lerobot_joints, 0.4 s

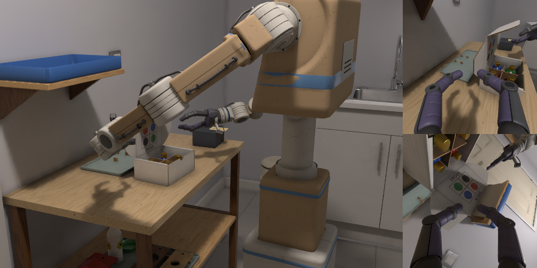R joints 33 40 -85 85 27 12 11, 468 -108 177, 67 73 -9, -41 47 78, 28, tips 0 -22 146, 0 22 146. L joints 48 37 -77 54 -7 41 141, 546 183 172, 48 -84 -25, -87 -49 0, 27, tips 0 22 146, 0 -22 147. Torso joints 649. Base. Camera -294 1259 574, 43 -86 -27, -89 -45 0
{"right_j1.pos": 32.5, "right_j2.pos": 39.6, "right_j3.pos": -85.0, "right_j4.pos": 85.1, "right_j5.pos": 27.4, "right_j6.pos": 12.0, "right_j7.pos": 11.2, "right_grip.pos": 22, "right_thumb_x.pos": 0.0, "right_thumb_y.pos": -22.2, "right_thumb_z.pos": 146.3, "right_index_x.pos": 0.0, "right_index_y.pos": 22.0, "right_index_z.pos": 146.1, "left_j1.pos": 48.3, "left_j2.pos": 36.6, "left_j3.pos": -77.1, "left_j4.pos": 54.0, "left_j5.pos": -6.9, "left_j6.pos": 40.7, "left_j7.pos": 140.6, "left_grip.pos": 22, "left_thumb_x.pos": 0.0, "left_thumb_y.pos": 22.3, "left_thumb_z.pos": 145.9, "left_index_x.pos": 0.0, "left_index_y.pos": -21.8, "left_index_z.pos": 146.5, "t1.pos": 649.1, "forward.pos": 0.0, "left.pos": 0.0, "turn_left.pos": 0.0}

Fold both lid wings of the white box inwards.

{"right_j1.pos": 39.1, "right_j2.pos": 45.3, "right_j3.pos": -88.8, "right_j4.pos": 83.2, "right_j5.pos": 22.6, "right_j6.pos": 17.6, "right_j7.pos": 1.3, "right_grip.pos": 22, "right_thumb_x.pos": 0.0, "right_thumb_y.pos": -22.3, "right_thumb_z.pos": 146.3, "right_index_x.pos": 0.0, "right_index_y.pos": 22.0, "right_index_z.pos": 146.1, "left_j1.pos": 48.3, "left_j2.pos": 36.6, "left_j3.pos": -77.1, "left_j4.pos": 54.0, "left_j5.pos": -6.9, "left_j6.pos": 40.7, "left_j7.pos": 140.6, "left_grip.pos": 22, "left_thumb_x.pos": 0.0, "left_thumb_y.pos": 22.3, "left_thumb_z.pos": 146.2, "left_index_x.pos": 0.0, "left_index_y.pos": -21.5, "left_index_z.pos": 146.8, "t1.pos": 649.1, "forward.pos": 0.1, "left.pos": 0.0, "turn_left.pos": 0.0}
